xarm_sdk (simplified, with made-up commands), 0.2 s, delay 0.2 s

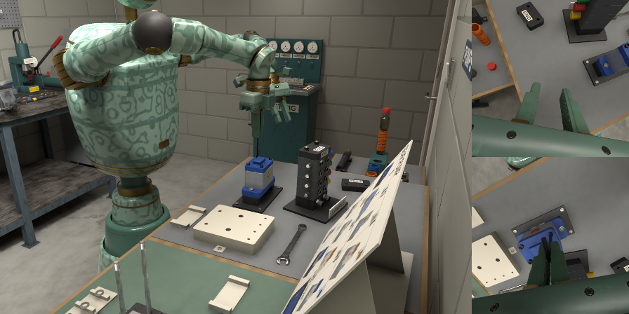R 514 -43 189, -1 0 -100, 20 98 0, 5. L 516 173 176, 48 -31 -82, -54 -84 0, 30. Base. Camera 908 -999 506, -41 84 -35, 90 43 0
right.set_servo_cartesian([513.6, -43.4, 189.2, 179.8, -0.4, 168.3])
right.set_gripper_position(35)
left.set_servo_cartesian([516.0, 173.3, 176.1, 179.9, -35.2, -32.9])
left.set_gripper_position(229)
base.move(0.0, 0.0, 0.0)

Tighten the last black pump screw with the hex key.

right.set_servo_cartesian([514.2, -41.7, 193.7, 179.9, -0.7, 141.6])
right.set_gripper_position(0)
left.set_servo_cartesian([515.9, 173.4, 176.0, 179.8, -35.2, -32.8])
base.move(-0.1, 0.0, 0.0)
